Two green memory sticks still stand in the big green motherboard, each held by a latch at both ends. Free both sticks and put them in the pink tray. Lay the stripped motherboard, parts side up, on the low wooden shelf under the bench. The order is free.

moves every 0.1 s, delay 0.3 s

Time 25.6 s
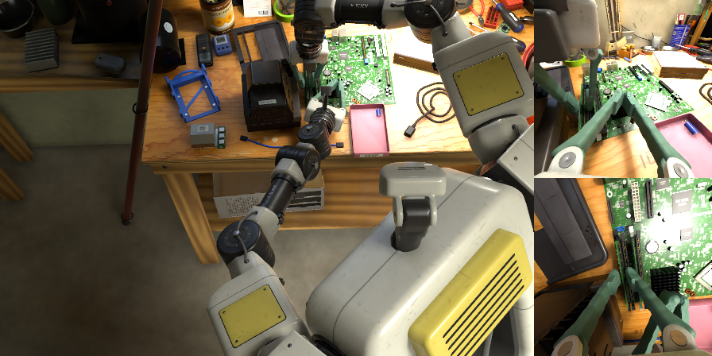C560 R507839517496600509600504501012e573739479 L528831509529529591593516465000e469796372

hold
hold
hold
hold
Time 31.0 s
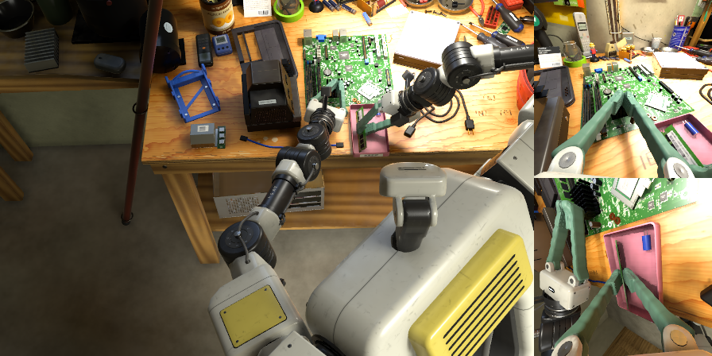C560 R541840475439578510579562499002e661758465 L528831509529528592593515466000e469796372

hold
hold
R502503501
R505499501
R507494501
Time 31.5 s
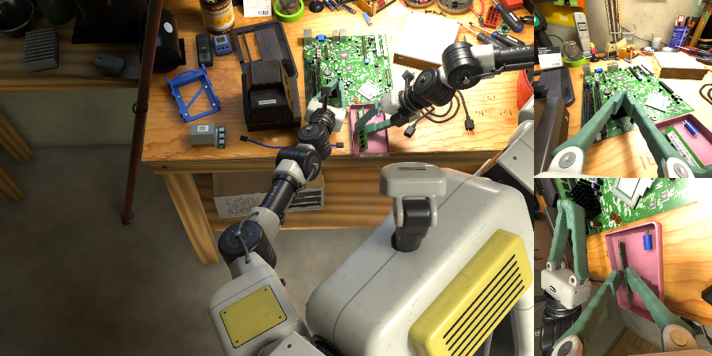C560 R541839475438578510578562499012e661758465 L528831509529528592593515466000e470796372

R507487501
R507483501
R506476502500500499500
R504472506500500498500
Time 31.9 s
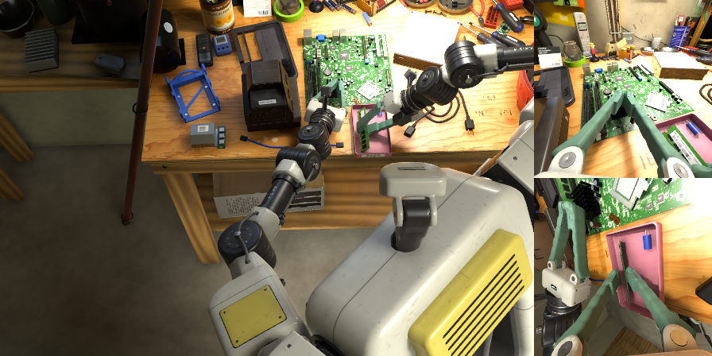C560 R543838475439578510579562499013e663758464 L528831509529528592593515466000e469796372

R497474518500499493500
R489480531499499488503e462474527
R482484542500500485500e446466532
R479486547501500483500e435465531 L499513499
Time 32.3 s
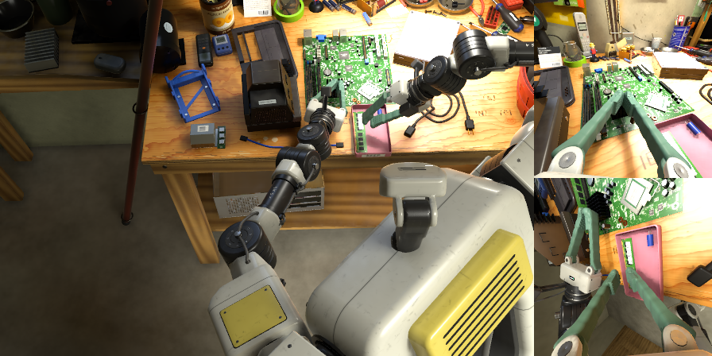C560 R546827475439579511579561499013e666758461 L528831509529528592593515466000e469796372

R478488545500500482500
R476490542500500483500
R473495537501500484500
R470500531502500485500 L500513499
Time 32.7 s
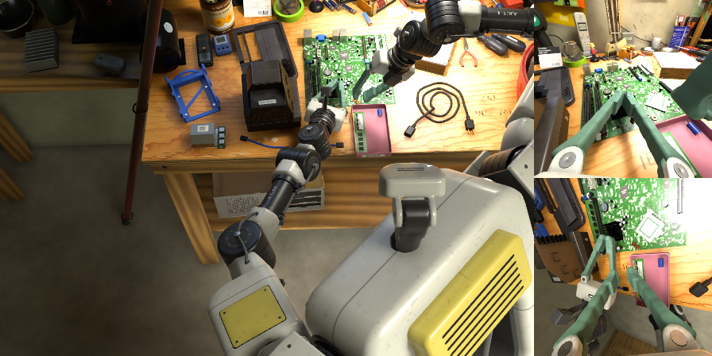C560 R540819492457590509590544499016e646746474 L528831509529527592593515466000e469797372

R469505526502500486500
R468508522501500487500
R468510519501500487500
R473517515502500490500e435497489
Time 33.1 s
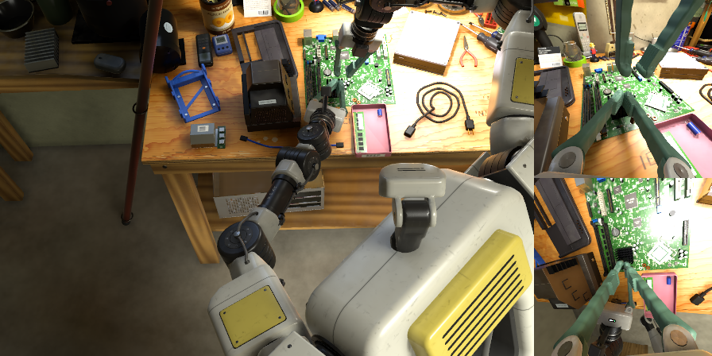C560 R529816508479597508598521500016e614734482 L528831509529528592593516466000e469797372

R481527510502500493500e455501490
R491529507e473504494 L500513499
R497524504501500499500e492509500
R500514503e500507502
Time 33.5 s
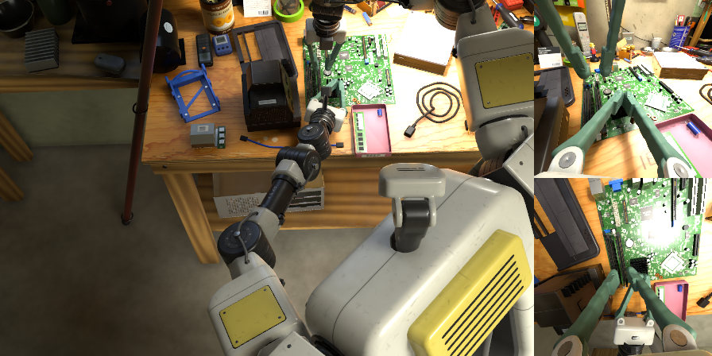C560 R517820516497600508600503500016e583731480 L528831509530527592593515466000e469796372

hold
R500502501 L499513499
hold
hold
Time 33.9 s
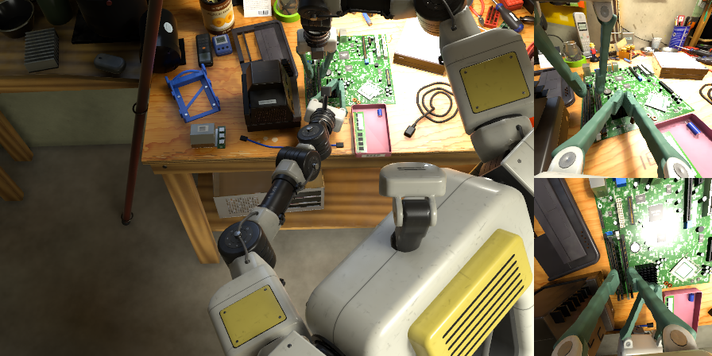C560 R514829517500600509600500500016e576734479 L528831510529528592593515466000e469796372

R500507501
R500514501
R500517501
R499516502
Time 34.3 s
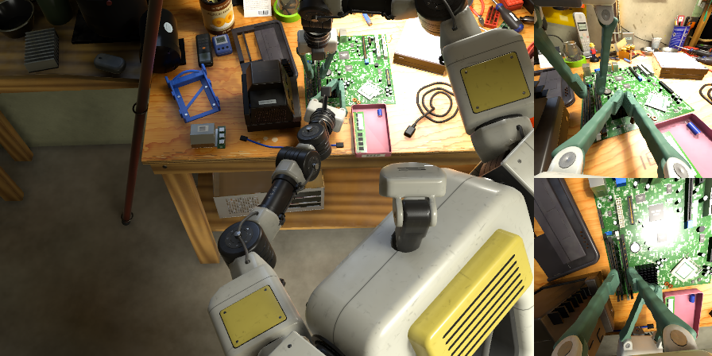C560 R514830517500600509600500500016e577734479 L528831510529528592593515466000e469796372

R499514501
R500512501
R500509501
hold
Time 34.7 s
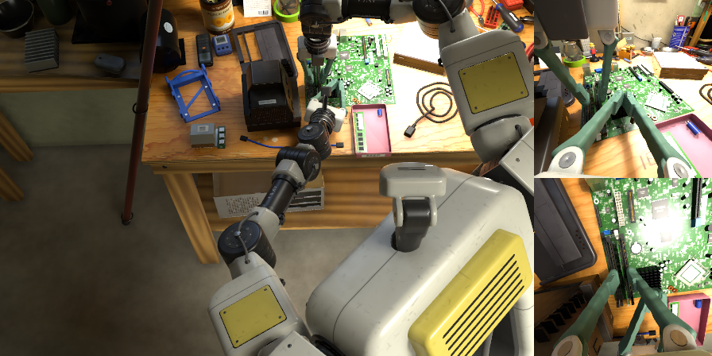C560 R514836517500600509600500500016e576737480 L528831510529528591593515466000e469796372

hold
R500501502500500500484
hold
hold
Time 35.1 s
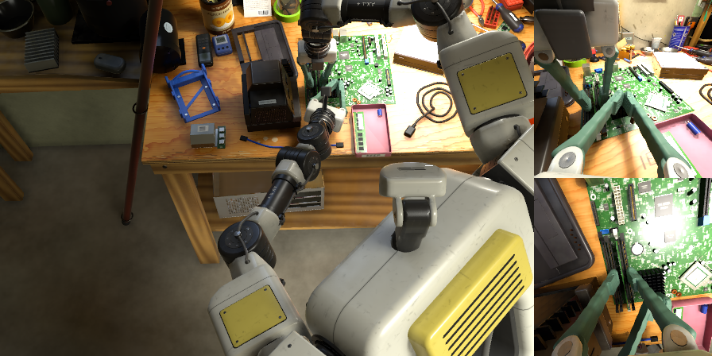C560 R514839517500600509600500500016e576739480 L528831509530528591593515465000e469796372

hold
R499501501
R499498501
R499496501
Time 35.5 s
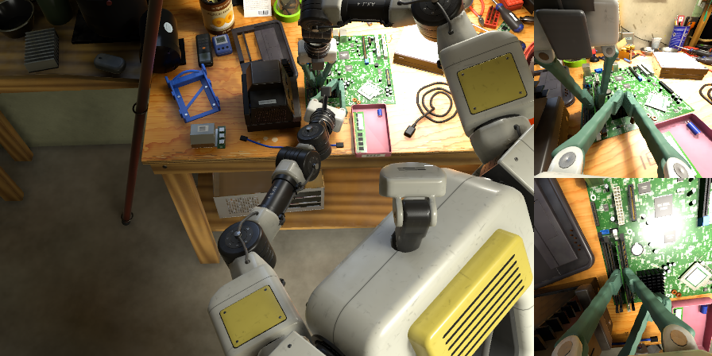C560 R514839517500600509600500500002e576739480 L528831509530528591593515465000e469796372

R499493501
R499490501
R499487501
R499483501
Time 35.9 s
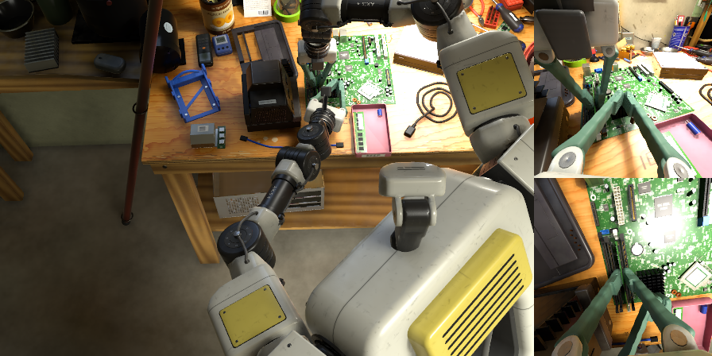C560 R514839517500600509600500500002e576739480 L528831510530528591593515465000e469796372

R500478500
R501478500
R501482501
R500487502 L499513499
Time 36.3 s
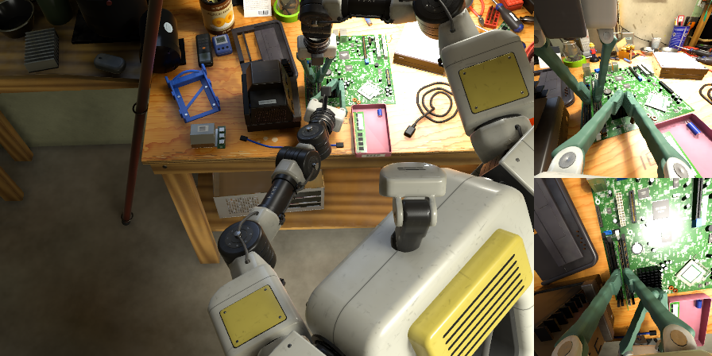C560 R514832517499600510600501500002e577735480 L528831510530527592593515465000e469796372

R500494501
hold
hold
L499504499
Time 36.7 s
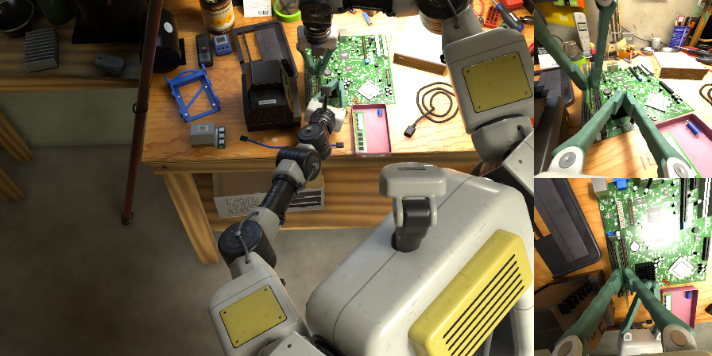C560 R514825517500600509600500500002e577732479 L528831510530527592593515466000e469796372

L499494497
L497477492498501501500
L495463485499501500500
R503498498500500501500 L485469473497497498500
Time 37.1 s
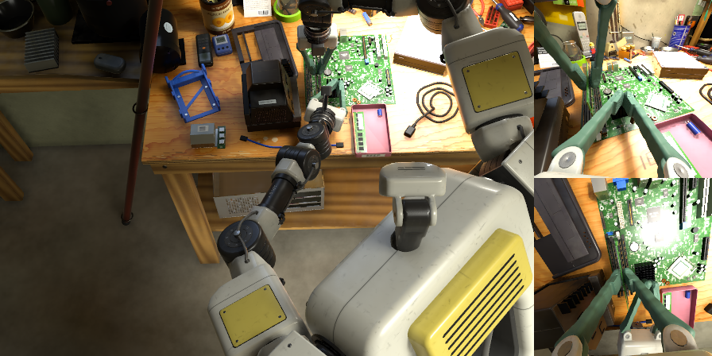C560 R514825517500600509600500500002e577732479 L528831509529529591592516465000e469796372

R509499495500500503500 L475482463494493496500
R518500491499500508500 L468492459492490495500
R527500487499500511500e566502512 L466498460491489495500
R532499483499500513500e575501507 L468501464490489495500
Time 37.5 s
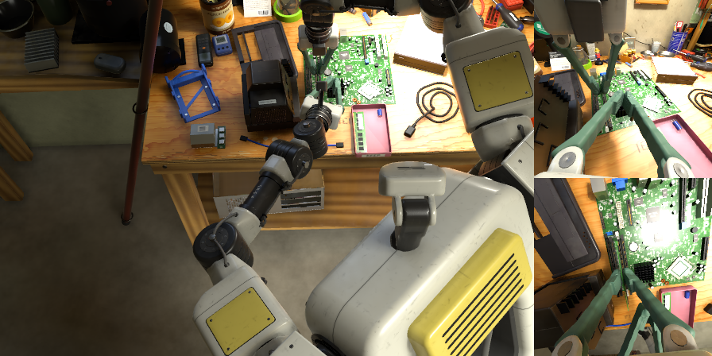C560 R515825517499600509600501500002e578732479 L523819500527532591594513468000e457792370

R533499481499500514500e578508502 L470502467491489495500
R534500481498500514500e578517497 L470503468491490495500
R533500482498500514500 L470504469491490495500
R533500481499500514500 L470504470491489495500
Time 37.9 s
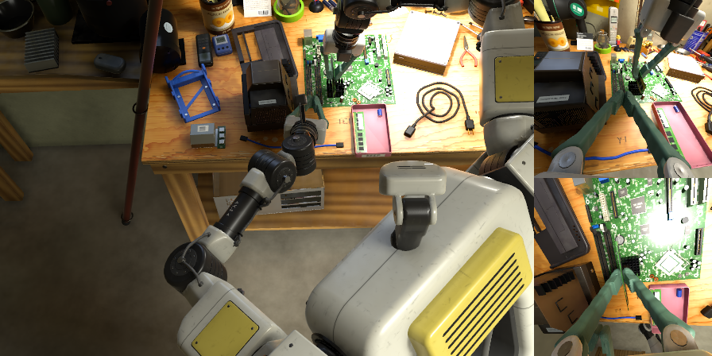C560 R527825510482598510598518500002e604732482 L508818484515543589598503482000e443793360

R532501478499500514500 L469504468490489495500
R531503474499500514500 L467505465490488494500
R524507467499500512500 L464505463490488494500
R516511460499500510500 L462505461489488494500e486486493
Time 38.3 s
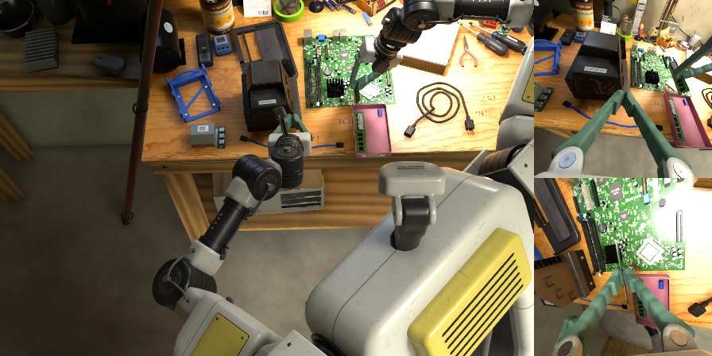C560 R541825501461592510592539499002e638742477 L495819470505553585600494498000e437797353

R509514459499500507500 L462505460489489493500e473467489
R504515462499500505500 L461505460490490492500e466457482
R500517473499500503500 L462505459492491492500e463457471
R497520487 L463503459493493492500e464460462
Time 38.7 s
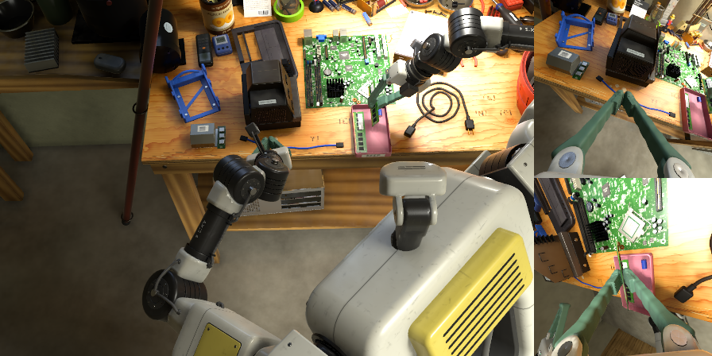C560 R550828485446584510584554499002e662755465 L479820454497564577598486516000e432796348

R497519496 L465503461495497491500e468474452
R498514499 L468502464498500491500e474494444
R499508500 L475501471501502492500e483505448
R500503500500500500510 L484500480502502494500e490508460
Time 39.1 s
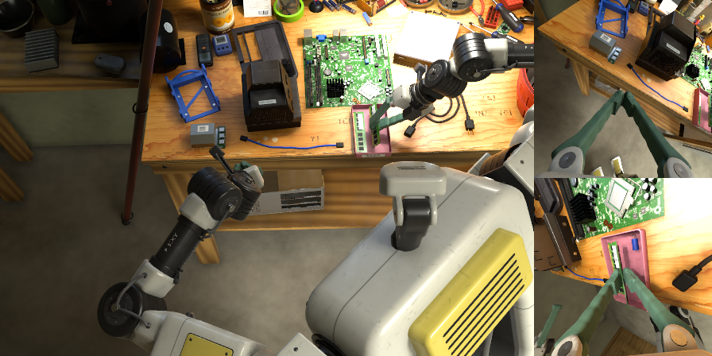C560 R549836475443582510582557498002e666759461 L462822437496572569593477529000e416779336

R501501500500500500507 L491500489501502496500
hold
L499500500
hold
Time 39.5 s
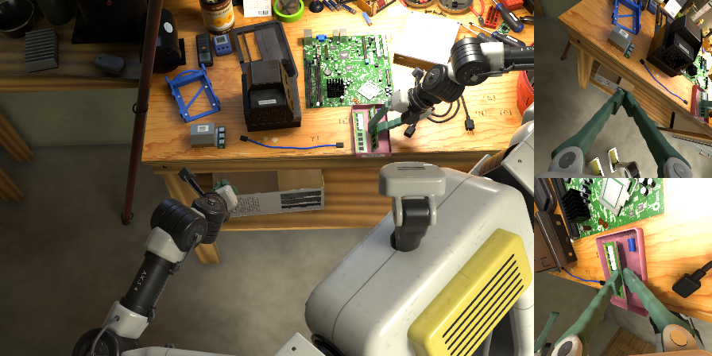C560 R549839475443582510582557498002e666759462 L452822426505571570591467527000e407779315

hold
hold
hold
hold
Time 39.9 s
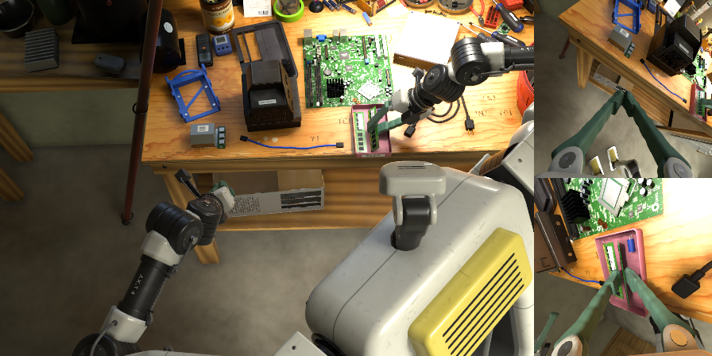C560 R549839475443582510582557498013e666759461 L451822426506571570591467526000e406780312

R502497500
R505492500
R507487499
R507484499
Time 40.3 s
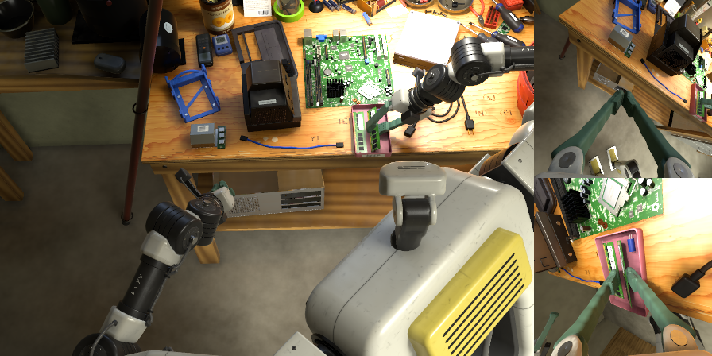C560 R549839475443582510582557498013e666759461 L451822426506571570591467526000e406780312

R506479499
R505472501500501499504
R500474504499503497500
R492483508497507494510
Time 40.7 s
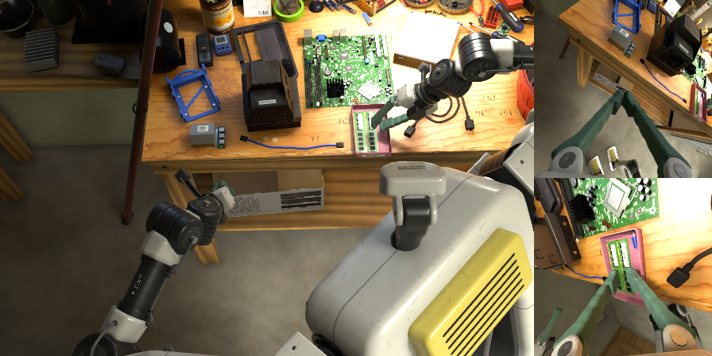C560 R552833475443582510582557498013e669760458 L451822426506571570591467526000e406780312

R484491513496511491500
R480495516495513489505
R479496517495513488500e443466530
R479497517496513488505e442467525
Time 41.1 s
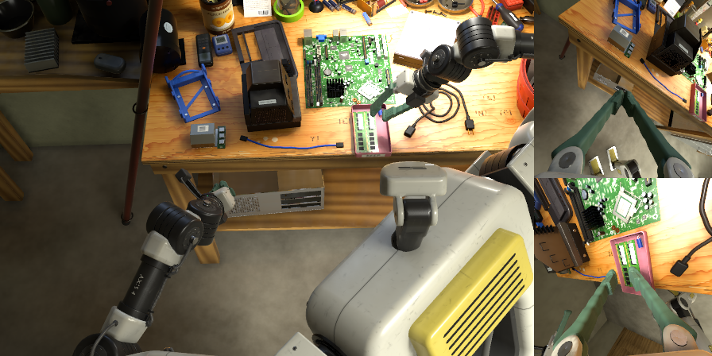C560 R551823477449585512585552490023e666757462 L451822426506571570591467526000e406780312

R480497517496514488500e440469519
R480497516495514488505
R480497517495514489500
R482499516496514489504e447481506
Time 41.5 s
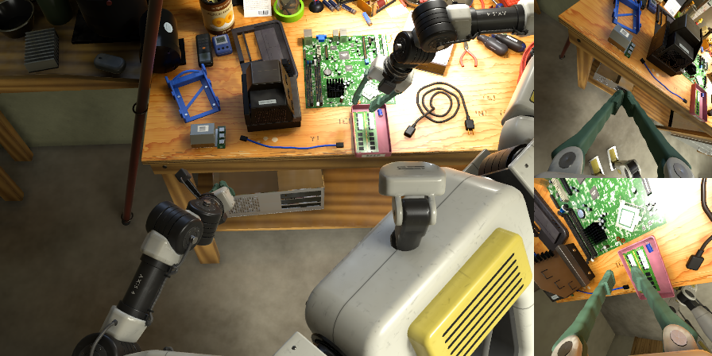C560 R542822485467593513588536469033e643743475 L451822426506571570591467526000e406780312

R484499514497515491500e453479501
R486500513497516494500e461479497
R490501513497517496500e471486497
R493503513498517497505
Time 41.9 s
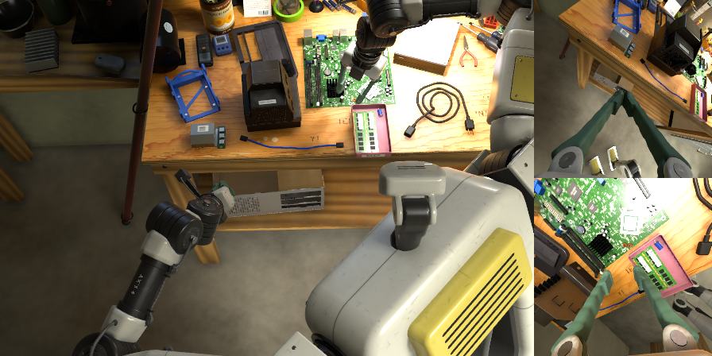C560 R534821493485598510583518448042e618733481 L451822426506571570591467526000e406780312

R495505512498518499500
R495506511498518499503
R495505511498518499500
R495504511498518499500e486496498
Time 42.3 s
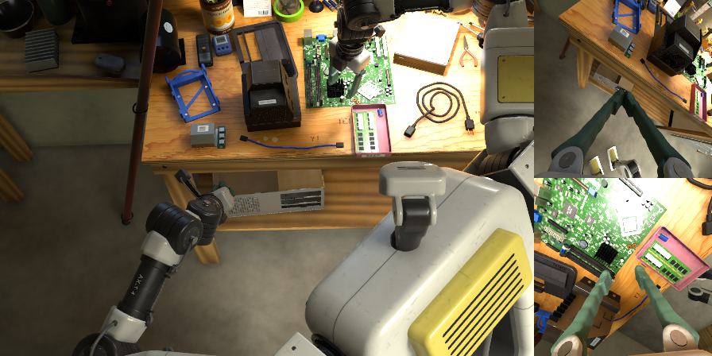C560 R530821498494600508568510427047e604727481 L451822426506571570591467526000e406780312

R495504511498518499500e486494497
R495504512498518500505e486498498
R495506511498518500500e487504500
R495505511498518499500
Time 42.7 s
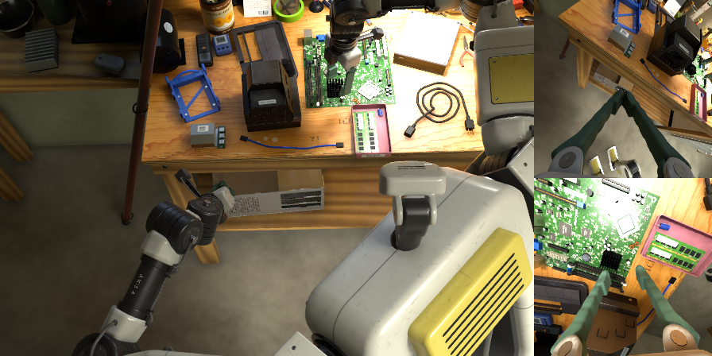C560 R528824504497600505544506411050e598728481 L451822426506571570591467526000e406780312

R495505511498517499500
R495505510498516499503
R496503507499513500500
R498502505500509500500
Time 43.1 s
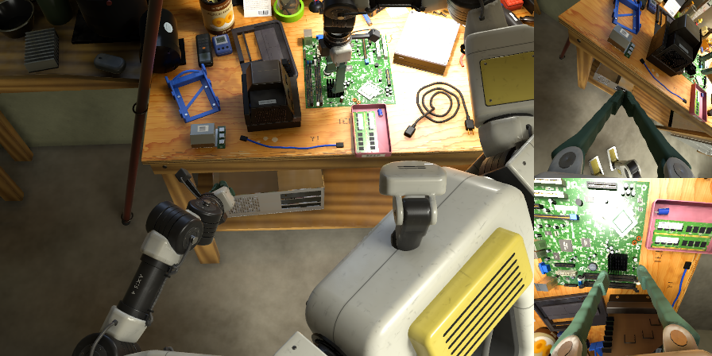C560 R526826509499600502518502402055e592729481 L451822426506571570591467526000e406780312

R499501503500505500500
hold
hold
hold
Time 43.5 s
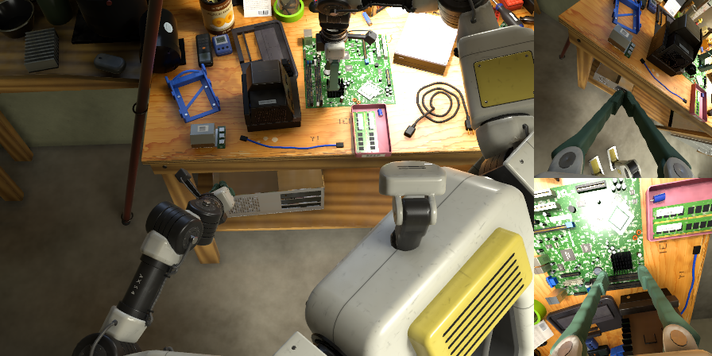C560 R525827512500600500500500400058e588731481 L451822426506571570591467526000e406780312

hold
R500499500
R500498500
hold
R500499499
hold
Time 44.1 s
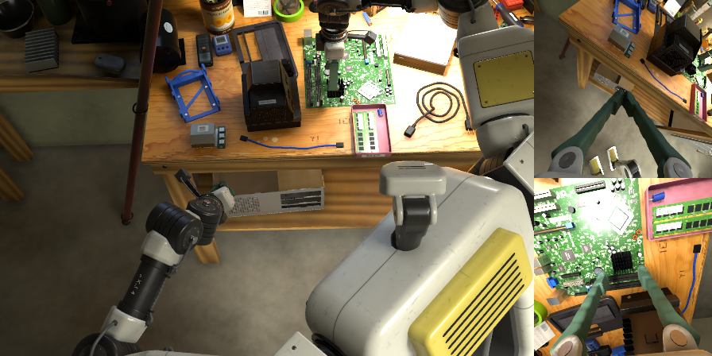C560 R524827512500600500500500400058e588731481 L451822426506571570591467526000e406780312

hold
R500507501
R500514501
R500518501
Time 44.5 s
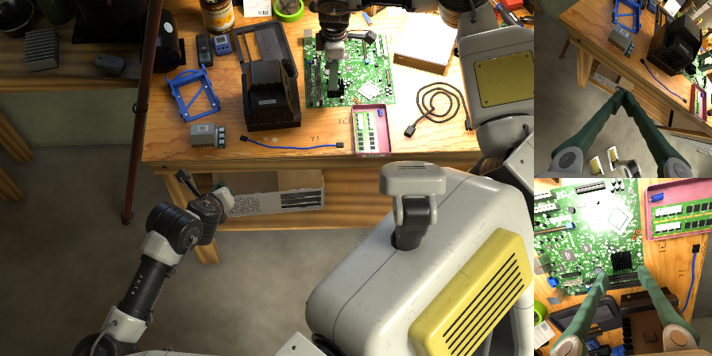C560 R524827511500600500500500400058e588731481 L451822426506571570591467526000e406780312

R500518501
R500515500
R500512500
R499511500
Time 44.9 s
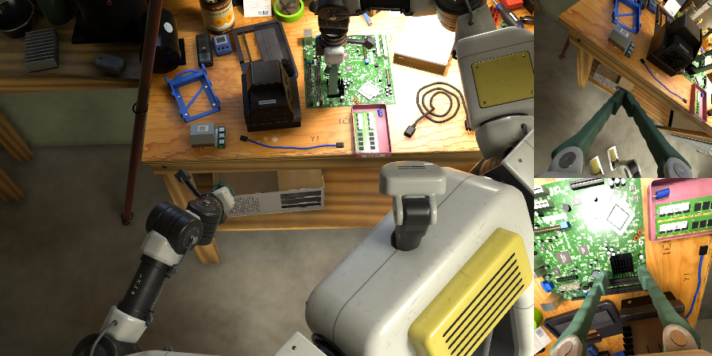C560 R524833512500600500500500400058e587734482 L451822426506571570591467526000e406780312

R500510500
R500506500
hold
hold
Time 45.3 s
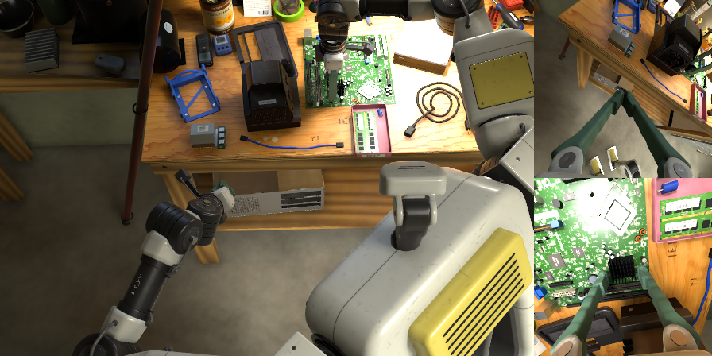C560 R524838512500600500500500400058e587737482 L451822426506571570591467526000e406780312

R500499500500500500460
R500500500500500500460
R500500500500500500460
R500500500500500500460
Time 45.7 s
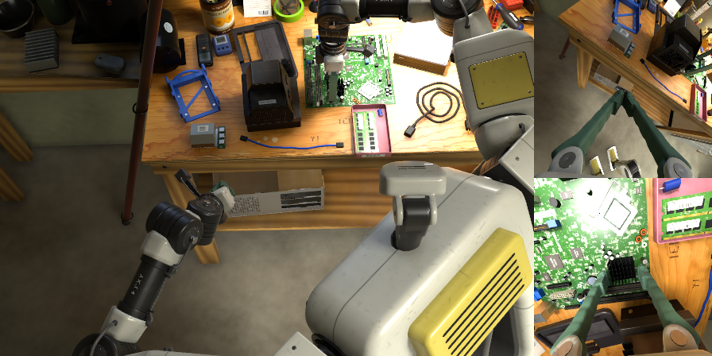C560 R524839512500600500500500400058e587738483 L451822426506571570591467526000e406780312

R500500501500500500490
R500500500500500500490
R500499500500500500490
R500497500
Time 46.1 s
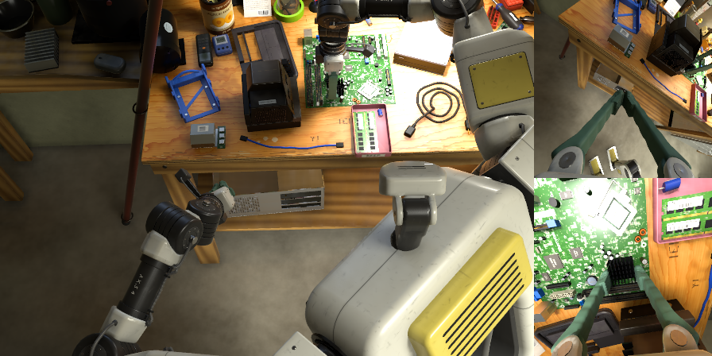C560 R524839512500600500500500400045e587738483 L451822426506571570591467526000e406780312

R500494500e498494498
R500492500
R500491500
R500489500
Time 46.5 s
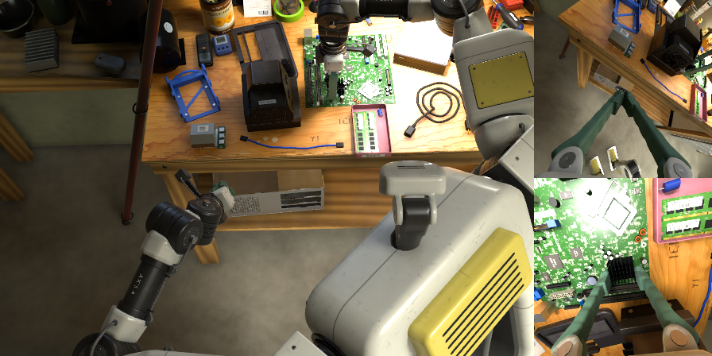C560 R524839512500600500500500400045e587738483 L451822426506571570591467526000e406780312

R500487500502500499500
hold
hold
R500498500502500499500
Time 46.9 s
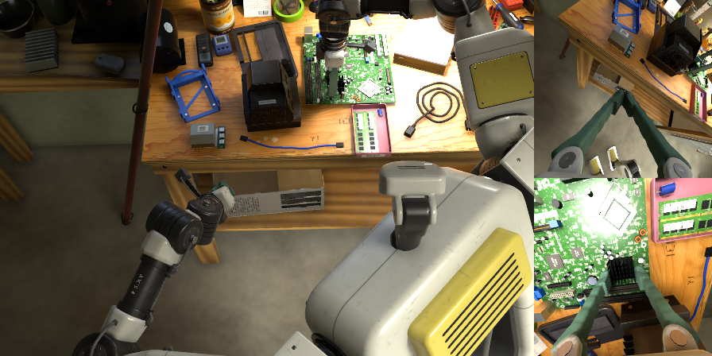C560 R525836512499600499500499400045e587736482 L451822426506571570591467526000e406780312

hold
R500497500502500499500
R499492500e500503501 L500495499e502501500
R499484500e502505503 L500486500e504498500
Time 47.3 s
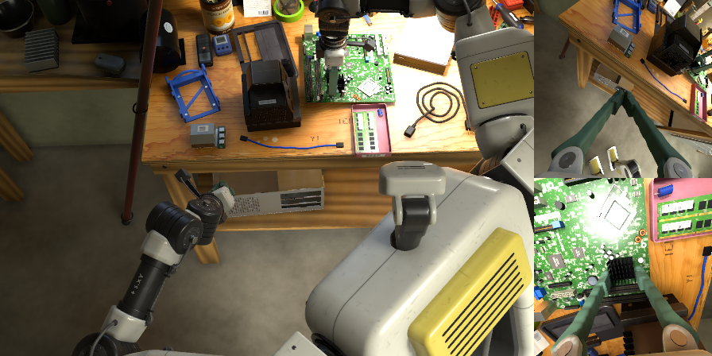C560 R524834512499600500500500400045e587735482 L451822426506571570591467526000e406780312

R500477501e502500502 L500478500501500501500e505491500
R501472500502500499500e501492500 L500474500e505485502
R500471500e500484498 L500473500e504483502
R499475500e499480497 L500477499e504484501
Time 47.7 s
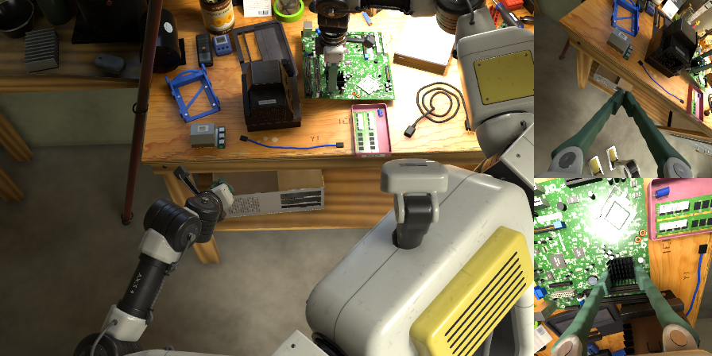C560 R524830512499600500500500400045e588736482 L451817426506571570591467526000e407779312

R500481499e498482497 L500483499e504486499
R500482500502500499500e499482497 L500484500e504486498
R500479501e499481496 L500482500e505484498
R500479500e498480495 L501481499e506484498
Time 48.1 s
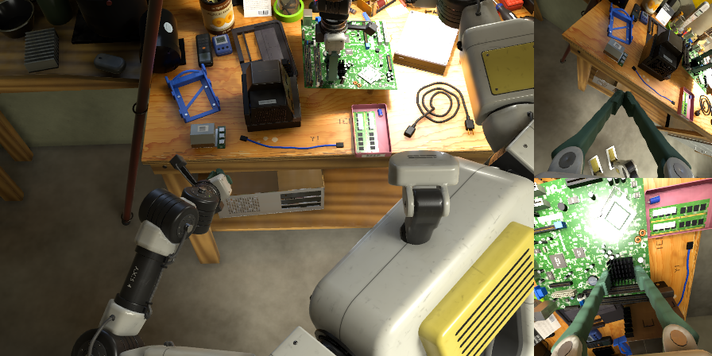C560 R524819512499600501500501400045e588731482 L451806426506571571591467526000e409772313

R501484499e496482495 L501485499e507487497
R500492499501500499500e496486495 L500493499e508492495
R500499499 L500501499499500499500e505499496
hold
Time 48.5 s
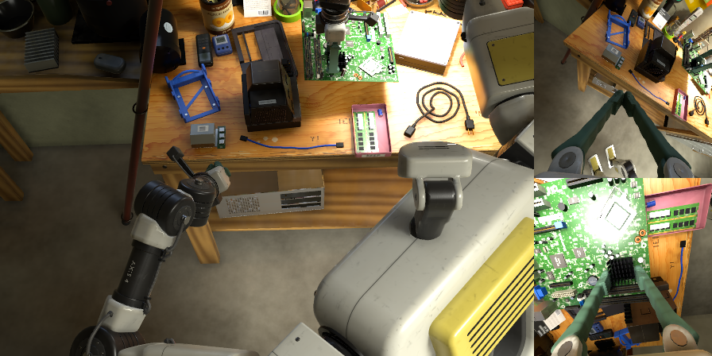C560 R524811512499600501500501400045e587723480 L451799426506571571591467526000e411765312

hold
R500495500502500499500
hold
R500497500
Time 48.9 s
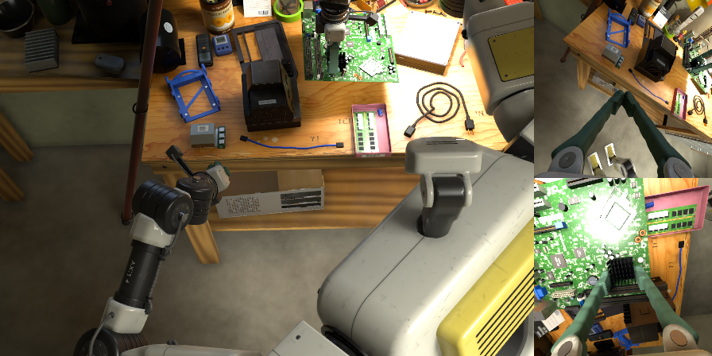C560 R524811512500600500500500400045e586720479 L451799426506572570591467526000e413764311

hold
hold
hold
hold
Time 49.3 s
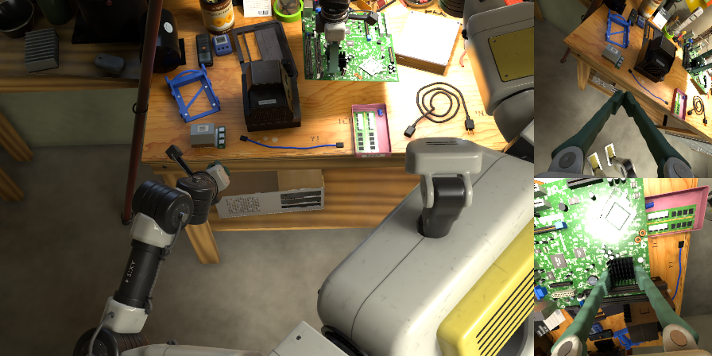C560 R524811512500600500500500400045e586720479 L451798426506571570591467526000e413764311

hold
R501497493501501499500
R502497485501502499500e507491500
R503498476502504499500e511487500
R504498468501505499500e512485499
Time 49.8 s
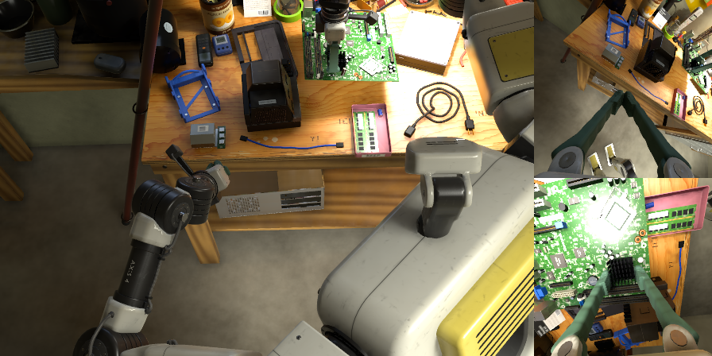C560 R524811512500600500500500400045e586720479 L451798426506571570591467526000e413764311

R504498460501505499500e510479497
R505499455501505499500e509476496 Le500501501
R505499452500505499500e507480496 Le501500500
R504498452499504499500e505489498 Le501499499
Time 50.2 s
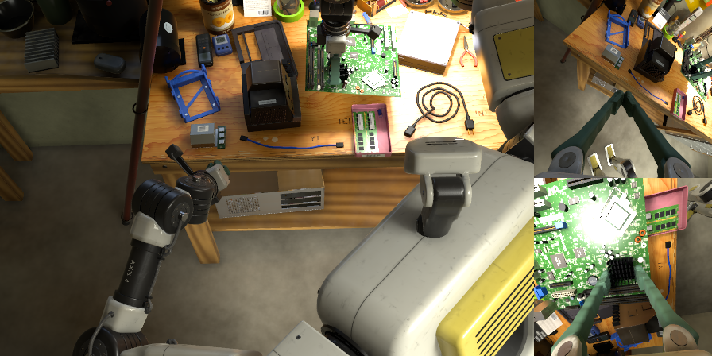C560 R525811500500600500493500400045e590716479 L451798426506571570591467526000e413764311

R505500452499503499500e501495500
R504500452500503499500e499498499 Le500500500
R503499452500502499500e495499499 Le500499500
R502499452499501499500e491498498 Le500498500
